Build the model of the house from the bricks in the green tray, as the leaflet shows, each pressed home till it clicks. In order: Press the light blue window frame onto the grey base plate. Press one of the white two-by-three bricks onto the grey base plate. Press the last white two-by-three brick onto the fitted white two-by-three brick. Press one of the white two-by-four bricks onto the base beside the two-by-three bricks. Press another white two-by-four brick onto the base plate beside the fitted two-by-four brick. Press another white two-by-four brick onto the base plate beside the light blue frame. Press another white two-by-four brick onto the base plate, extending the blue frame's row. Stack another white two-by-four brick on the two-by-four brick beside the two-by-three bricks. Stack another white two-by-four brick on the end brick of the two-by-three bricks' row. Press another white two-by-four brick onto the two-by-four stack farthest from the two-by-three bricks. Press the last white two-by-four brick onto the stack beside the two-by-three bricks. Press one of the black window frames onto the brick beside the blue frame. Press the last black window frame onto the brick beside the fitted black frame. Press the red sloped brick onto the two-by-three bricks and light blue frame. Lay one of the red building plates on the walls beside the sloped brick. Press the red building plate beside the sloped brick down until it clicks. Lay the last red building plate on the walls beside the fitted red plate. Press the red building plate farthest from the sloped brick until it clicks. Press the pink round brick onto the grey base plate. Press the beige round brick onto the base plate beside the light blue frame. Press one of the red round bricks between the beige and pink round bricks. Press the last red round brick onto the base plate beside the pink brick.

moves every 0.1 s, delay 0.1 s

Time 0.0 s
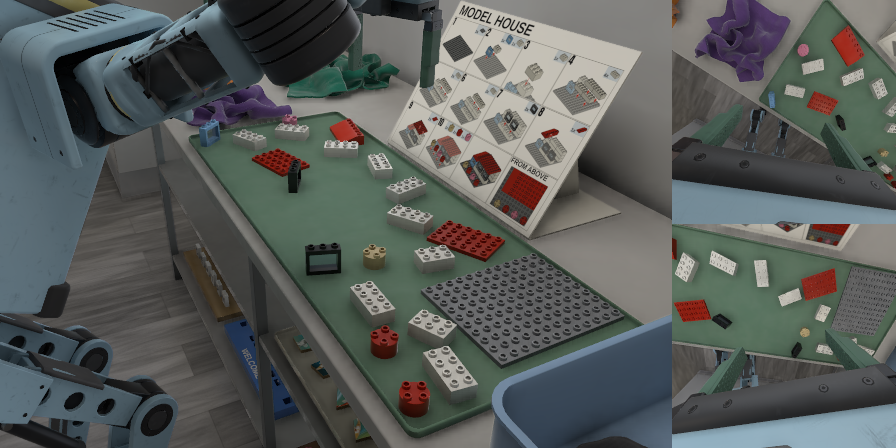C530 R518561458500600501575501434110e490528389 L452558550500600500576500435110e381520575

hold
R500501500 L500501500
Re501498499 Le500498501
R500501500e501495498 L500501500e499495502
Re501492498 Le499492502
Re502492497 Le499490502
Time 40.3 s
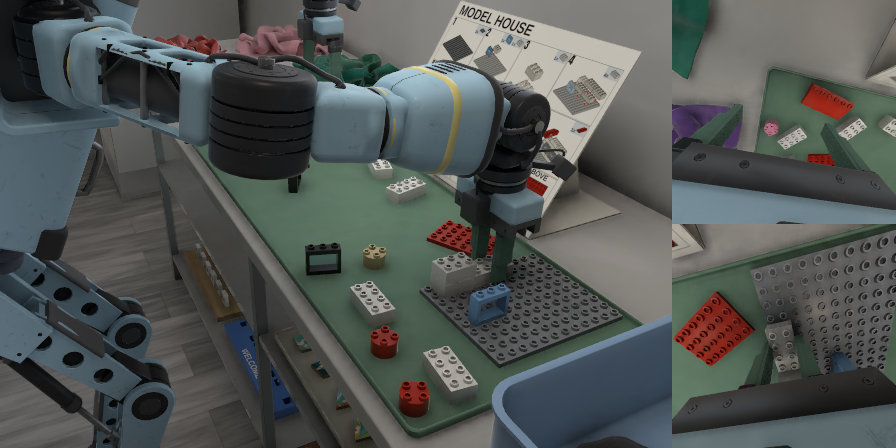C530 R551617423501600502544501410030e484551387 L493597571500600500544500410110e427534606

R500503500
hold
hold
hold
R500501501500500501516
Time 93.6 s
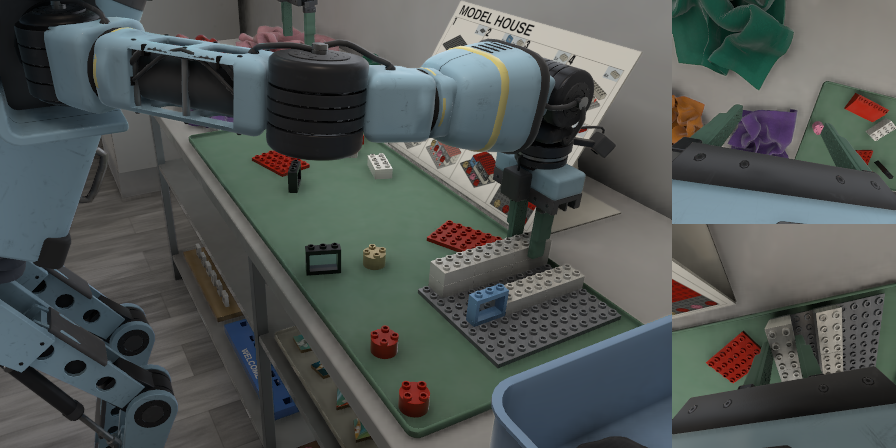C530 R565612430500600503544503410038e496550396 L480584600500600500544500410110e406530619

R500493500
R499488502
R495481509500496500500
R490477518500491500500
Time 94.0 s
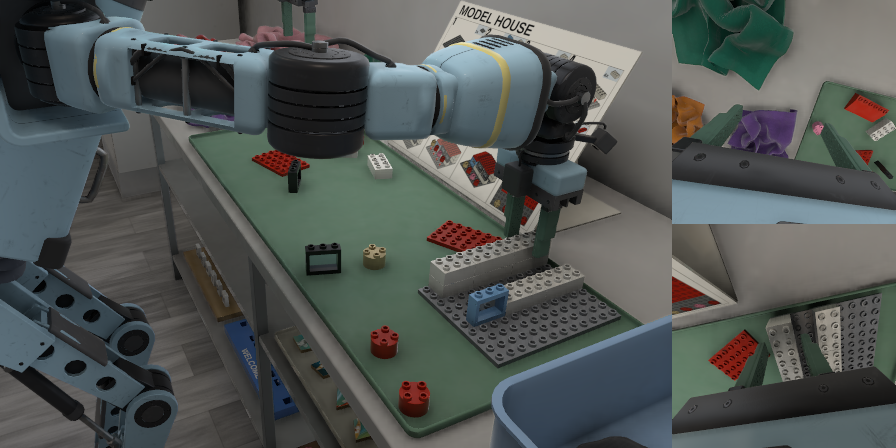C530 R564609431500600503545503411046e496548395 L480584600500600500544500410110e406530619

R483483531499486499500
R477492542499481499500
R474498547500478500500e504498508
R474500547500478500500e505497511
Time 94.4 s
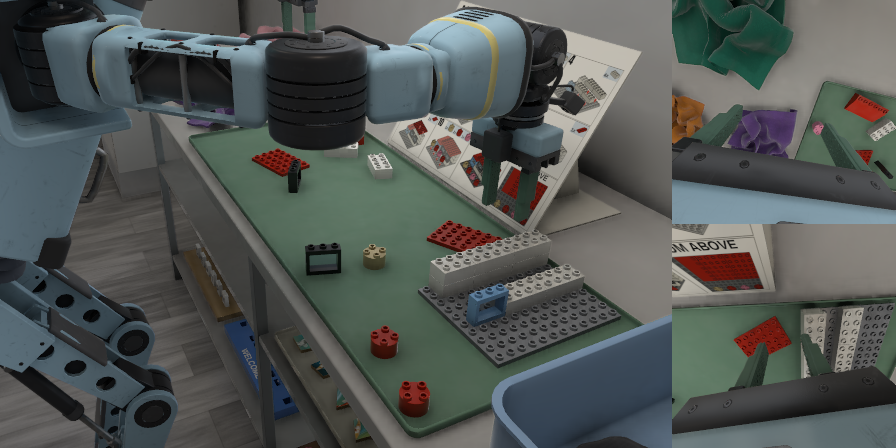C530 R556603446501600502565501424046e496547397 L480584600500600500544500410110e406530619

R474501547500478500500e507498515
R473501548500478500500e507499517
R473502547500478500500e508501520
R474501547501478500500e509499524
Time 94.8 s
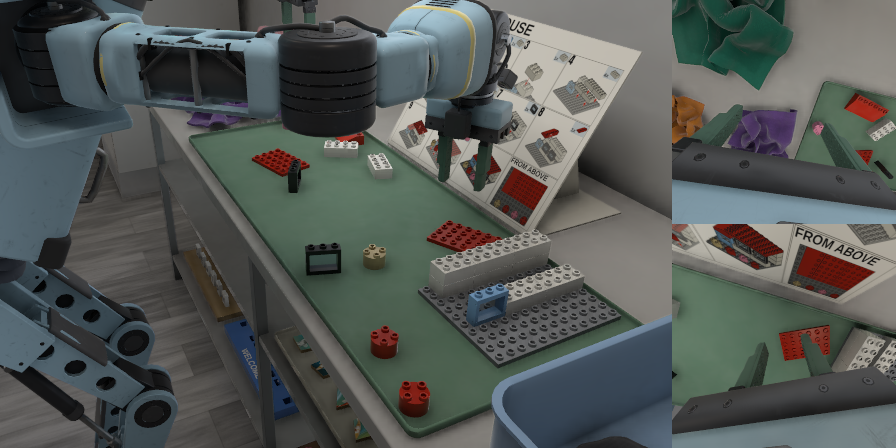C530 R546603464501600502584500446046e499546402 L480584600500600500544500410110e406530619

R474502547500478501500e509499528
R474501547500479500500e509500531
R474501548500479500500e507500530
R474502546500479500500e506501532
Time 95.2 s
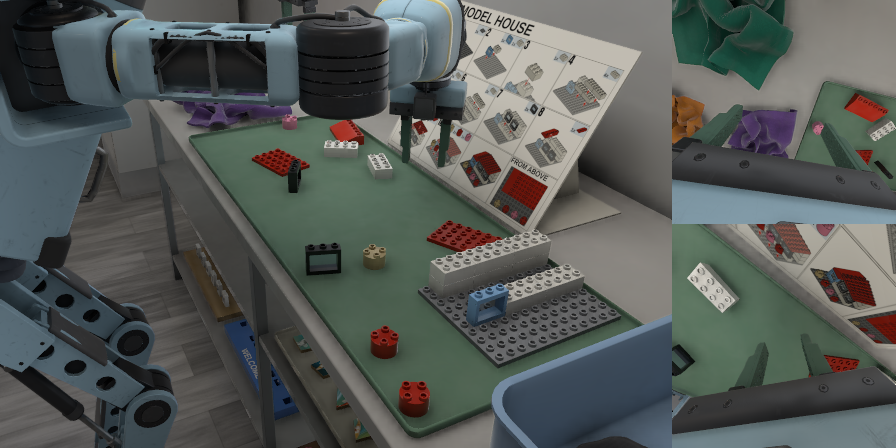C530 R533604487500600502598500480046e503546417 L480584600500600500544500410110e406530619

R476503543500480500500e505502533
R479506537500482500500e503502529
R484510528500486500500
R489510521501490500500
